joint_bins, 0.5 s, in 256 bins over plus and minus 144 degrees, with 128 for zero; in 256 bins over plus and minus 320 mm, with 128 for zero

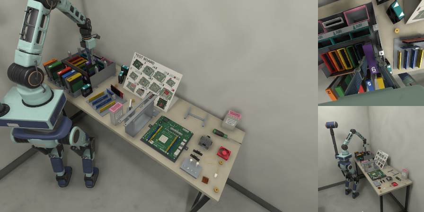R joints 22 34 7 101 -5 45 22, 512 -147 198, 0 0 -100, -56 -83 0, 26. Torso joints 405. Base. Camera -658 -559 1009, 68 -8 -73, -1 -99 11

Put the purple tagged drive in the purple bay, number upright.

127 132 127 128 128 123 128 31 128 128 128 128
